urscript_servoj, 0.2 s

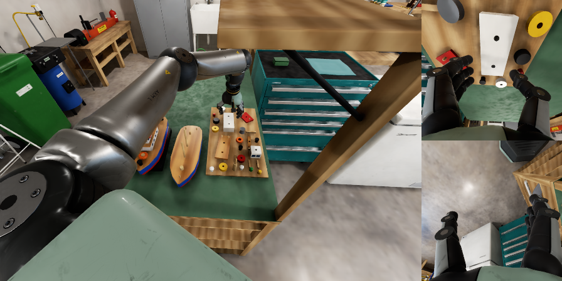R joints 1 130 10 126 -70 37 46, 379 -396 1134, 0 1 -100, 0 100 1, 126, tips 0 -75 145, 23 74 147, 0 74 147, -23 74 147. L joints 97 20 -124 42 -65 18 57, 747 328 921, 18 10 -98, -49 87 0, 67, tips 0 43 145, 23 -42 147, 0 -42 147, -23 -42 147. Torso joints 741. Base. Head 33 48. Camera 121 42 1466, 56 36 -75, 54 -84 0
servoj([0.0173, 2.2740, 0.1661, 2.2007, -1.2214, 0.6537, 0.8049]) # right
rq_move(0) # right
set_thumb([0.000, -0.075, 0.145]) # right
set_index([0.023, 0.074, 0.147]) # right
set_middle([0.000, 0.074, 0.147]) # right
set_ring([-0.023, 0.074, 0.147]) # right
servoj([1.6920, 0.3414, -2.1681, 0.7311, -1.1336, 0.3122, 0.9990]) # left
rq_move(119) # left
set_thumb([0.000, 0.043, 0.145]) # left
set_index([0.023, -0.042, 0.147]) # left
set_middle([0.000, -0.042, 0.147]) # left
set_ring([-0.023, -0.042, 0.147]) # left
set_torso([0.741])
set_base([0.000, 0.000, 0.0000])
set_head([0.5725, 0.8413])

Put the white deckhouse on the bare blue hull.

servoj([1.6943, 0.3470, -2.1651, 0.7419, -1.1340, 0.3068, 1.0019]) # left
rq_move(118) # left
set_index([0.023, -0.041, 0.147]) # left
set_middle([0.000, -0.041, 0.147]) # left
set_ring([-0.023, -0.041, 0.147]) # left
set_base([0.000, 0.000, 0.0001])
